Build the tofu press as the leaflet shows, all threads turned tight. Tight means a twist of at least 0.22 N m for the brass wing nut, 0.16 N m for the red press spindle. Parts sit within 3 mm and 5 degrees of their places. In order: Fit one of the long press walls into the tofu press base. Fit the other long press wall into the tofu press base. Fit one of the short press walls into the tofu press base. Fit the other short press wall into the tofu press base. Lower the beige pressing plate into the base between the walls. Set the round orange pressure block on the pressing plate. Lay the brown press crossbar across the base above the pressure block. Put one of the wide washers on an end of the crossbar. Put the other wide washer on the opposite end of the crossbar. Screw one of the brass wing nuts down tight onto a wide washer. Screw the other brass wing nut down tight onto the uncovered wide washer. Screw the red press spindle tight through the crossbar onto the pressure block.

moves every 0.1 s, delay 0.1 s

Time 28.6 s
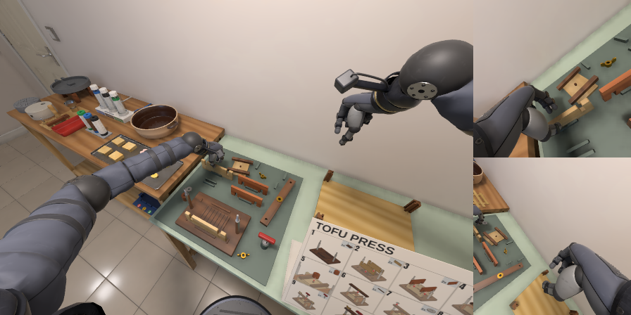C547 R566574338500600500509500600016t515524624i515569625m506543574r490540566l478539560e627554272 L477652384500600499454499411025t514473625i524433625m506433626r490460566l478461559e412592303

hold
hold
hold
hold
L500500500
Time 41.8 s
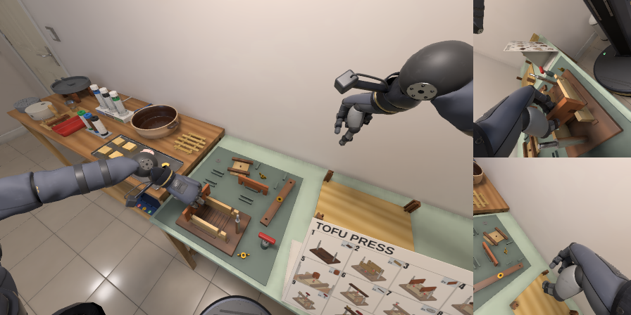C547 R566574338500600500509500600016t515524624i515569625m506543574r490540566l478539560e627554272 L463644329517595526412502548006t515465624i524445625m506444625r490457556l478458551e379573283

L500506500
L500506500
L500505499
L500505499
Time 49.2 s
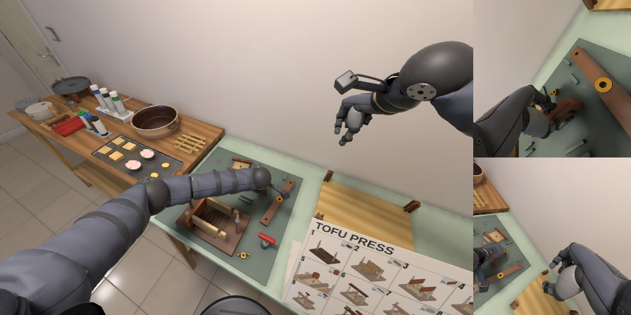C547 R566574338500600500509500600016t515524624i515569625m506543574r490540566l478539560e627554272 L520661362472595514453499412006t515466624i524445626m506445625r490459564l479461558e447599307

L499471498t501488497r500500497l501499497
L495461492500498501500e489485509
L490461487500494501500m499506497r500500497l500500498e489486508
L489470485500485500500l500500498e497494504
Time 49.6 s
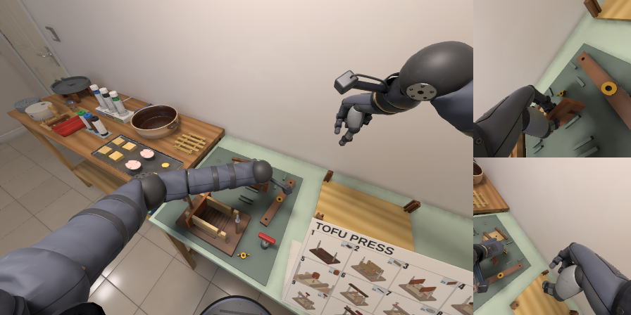C547 R566574338500600500509500600016t515524624i515569625m506543574r490540566l478539560e627554271 L519650360472595514454499411006t514465624i524445626m507444626r490459561l479460555e444595309

L488481483500476500500e507501500
L487489480500472500500r500499497l500499498e512505497
L486492479500471500500e511507495
L484494476499471501500e511510494
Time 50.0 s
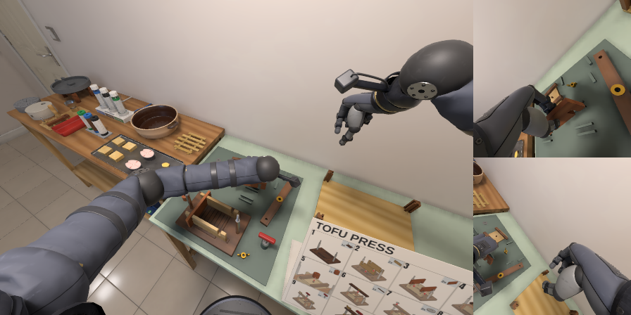C547 R566574338500600500509500600016t515524624i515569625m506543574r490540566l478539560e627554272 L513640352470595504487500401006t514465625i524445626m506445625r490459558l479460553e445595309

L482495475499471501500r500499499l500499499e509511494
L484496477500474500500e505495503
L486497479500477500500e501465519
L485497479499476501500r499499499e502445526
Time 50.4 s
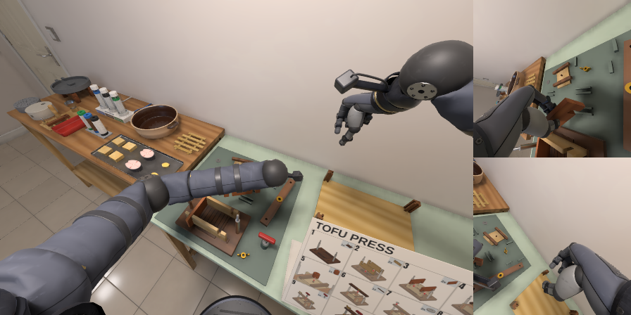C547 R566574338500600500509500600016t515524624i515569625m506543574r490540566l478539560e627554272 L507638342471595493522499402006t514465625i524445626m506445625r490458557l478459551e447596309

L482497478499473501500e504446521
L481496476499471500500e504456514
L480495474499471500500e502467509
L481496475499471501500e500475506
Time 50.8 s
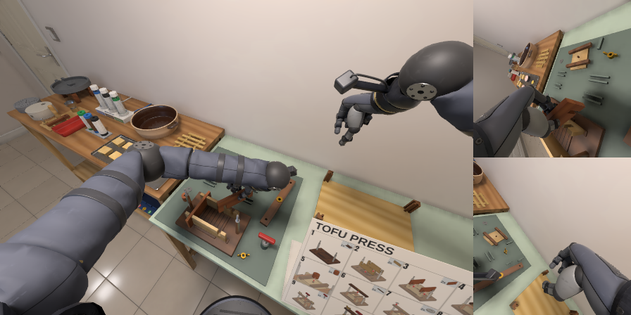C547 R566574338500600500509500600016t515524624i515569625m506543574r490540566l478539560e627554272 L499637331477595481561499420006t514465625i524445626m506445625r490457556l478458551e448572318

L483498479499471501500e499480504
L486503482499475500500e499483503
L489510486500484500500e500488502
L493513490500493500500e501494501
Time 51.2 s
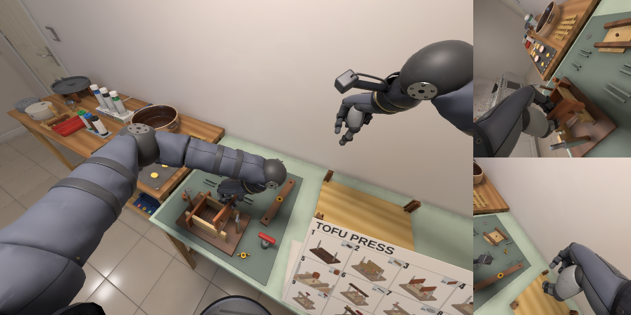C547 R566574338500600500509500600016t515524624i515569625m506543574r490540566l478539560e627554272 L494637323484595474584499446006t514465625i524445626m506445625r490457556l478458551e447566319

L497507495
hold
L500500500
hold
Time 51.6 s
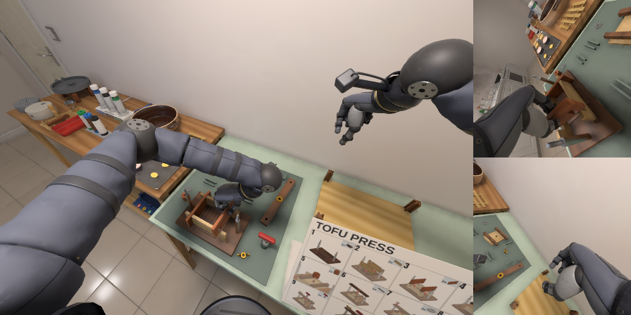C547 R566573338500600500509500600016t515524624i515569625m506543574r490540566l478539560e627554272 L492640320486595473587499451006t514465625i524445626m506445625r490457556l478458551e447564320

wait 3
L500500500500499501500
L500501500502497502500e506497500
L500502500503497503500
L500502501e507494500
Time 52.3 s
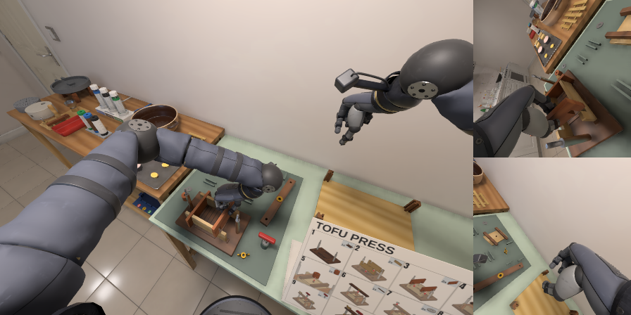C547 R566573338500600500509500600016t515524624i515569625m506543574r490540566l478539560e627554272 L492640320485595474588502453006t514465625i524445626m506445625r490457556l478458551e450564320

L500503500e505495500
L500503500e502498500
L499505500e501502500
L499506500e501502500
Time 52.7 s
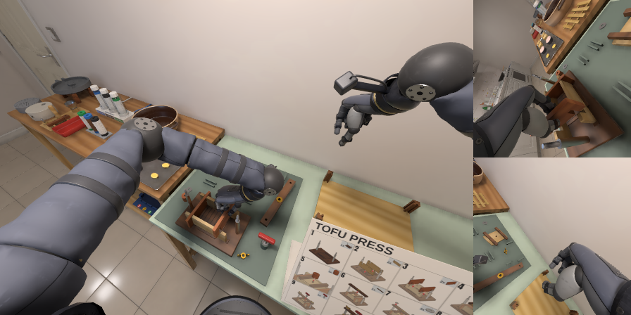C547 R566574338500600500509500600016t515524624i515569625m506543574r490540566l478539560e627555272 L492642320484595475589503454006t514465625i524445626m506445625r490457556l478458551e451563320

L500505500
L500505500
L500505500
L500505499
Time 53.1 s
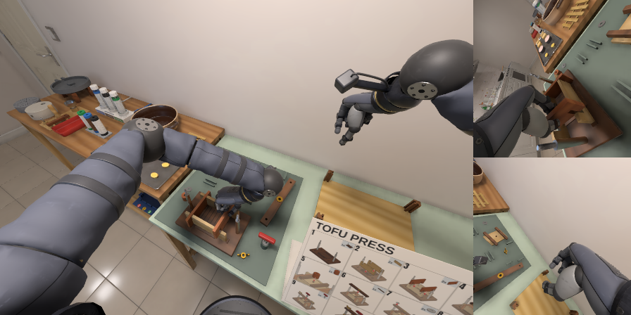C547 R566573338500600500509500600016t515524624i515569625m506543574r490540566l478539560e627554272 L492644320484595475589503454006t514465625i524445626m506445625r490457556l478458551e451564320

L500505500
L500506500
L500506500
L500505499
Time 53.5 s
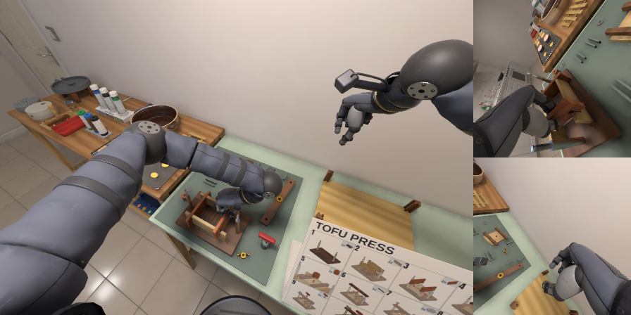C547 R566573338500600500509500600016t515524624i515569625m506543574r490540566l478539560e627554272 L492646320484595475589503454006t514465625i524445626m506445625r490457556l478458551e452565319

L500505499
L500505500
L500505500
L500505500
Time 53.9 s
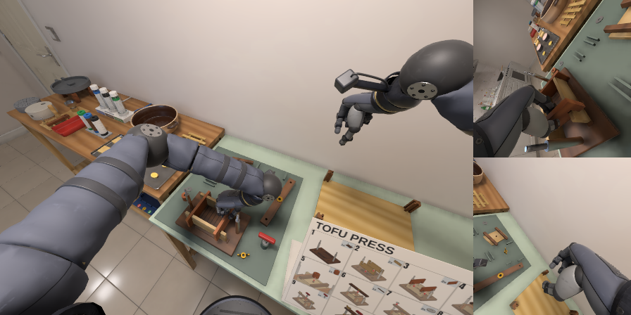C547 R566573338500600500509500600016t515524624i515569625m506543574r490540566l478539560e627554272 L492649320484595475589503454006t514465625i524445626m506445625r490457556l478458551e452567319

L500505500
L500505500
L500505500
L499506500
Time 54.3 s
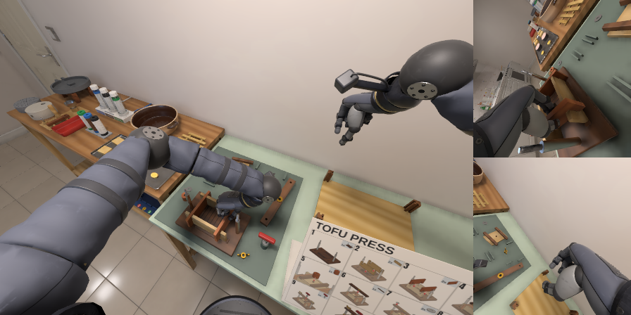C547 R566573338500600500509500600016t515524624i515569625m506543574r490540566l478539560e627554272 L492651320484595475589503454006t514465625i524445626m506445625r490457556l478458551e453568319

L499506500
L500505500
L500505500
L500505500
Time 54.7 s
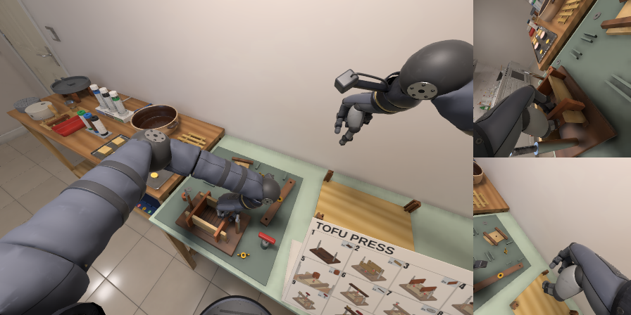C547 R566573338500600500509500600016t515524624i515569625m506543574r490540566l478539560e627554272 L492653320484595475589503454006t514465625i524445626m506445625r490457556l478458551e453570318

L500505500
L500505499
L500505499
L500502500
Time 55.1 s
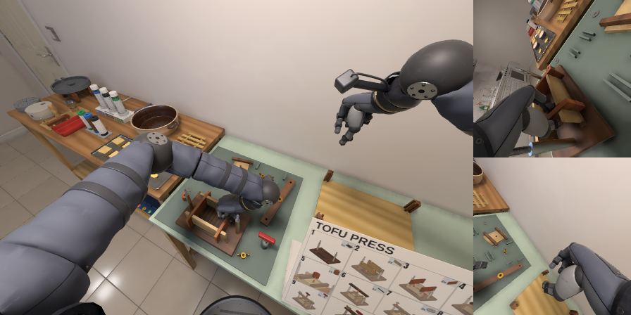C547 R566573338500600500509500600016t515524624i515569625m506543574r490540566l478539560e627554272 L492656320484595475589503454006t514465625i524445626m506445625r490457556l478458551e453572318

hold
L500500500
hold
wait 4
Lt501493498i500504499m500503499
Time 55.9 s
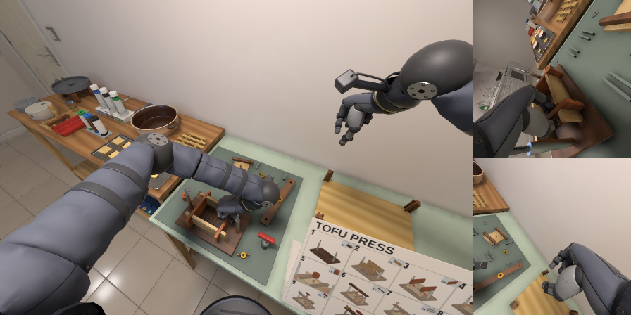C547 R566573338500600500509500600016t515524624i515569625m506543574r490540566l478539560e627554272 L492656320484595475589503454006t514465625i524445626m506445625r490457556l478458551e454572318

L500499500t500499500i500501500m500501500
Lt500501500i500499500m500499500
L500497500t500502500i499498500m500497500
L500490500t500503500i500496500m500496500
L500483501t500506499i500490500m500493499r500501501l500501501
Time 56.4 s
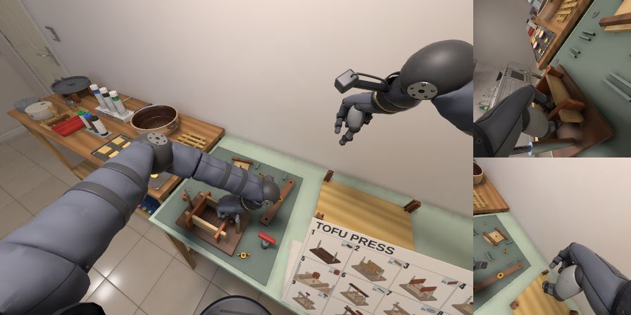C547 R566573338500600500509500600016t515524624i515569625m506543574r490540566l478539560e627554272 L492655320484595475589503454010t514468625i524443626m506443626r490457556l478458551e453572318

L500478504t501504499i500492499r501503503l500501504
L501476507500501500500t501500500i500497499m500498500r500502506l500501503
L502482513500505499500t501506500i500492499m500492500r500501504l501501505
L503490518501509498500t500514501i500485500m500484501r500500503l501501504
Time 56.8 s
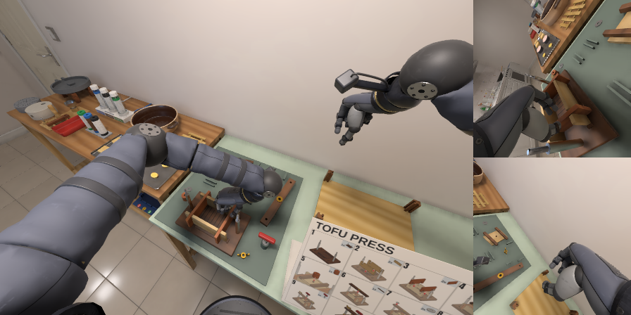C547 R566573338500600500509500600016t515524624i515569625m506543574r490540566l478539560e627554272 L492646322484595475588503452020t515471624i524436626m506437625r490460560l478460554e452567319

L504496521501513497500t500523500i500477500m500478500r500500502l501501504
L505500523501516497500t500526500i500474500m500475500r500500502
L505503525501516496500t501523500i500476500m500474500r500500502e499491501
L505505527501516496500t500516500r500500502l500500501
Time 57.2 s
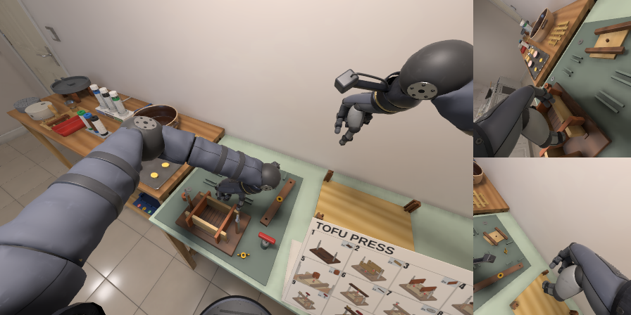C547 R566573338500600500509500600016t515524624i515569625m506543574r490540566l478539560e627554272 L494645332483596480577500436071t515496625i524409626m506411626r490460563l479461559e451563320

L505505529502516496500t500510499i500492499r500500502
L505506528502516496500m500497499r500500502
L505505529502516496500
L505505529502516496500e490507500
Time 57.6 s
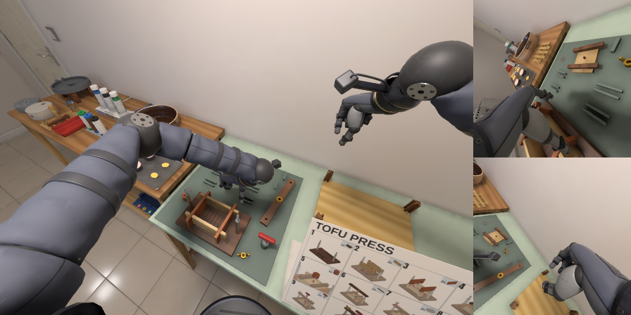C547 R566574338500600500509500600016t515524624i515569625m506543574r490540566l478539560e627554272 L496647344484598485559497419096t515509624i524399626m506397625r490460565l478461559e449561320

L505506529501516496500e490509500
L505507528501516496500
L505505529502516496500
L505506529502516496500
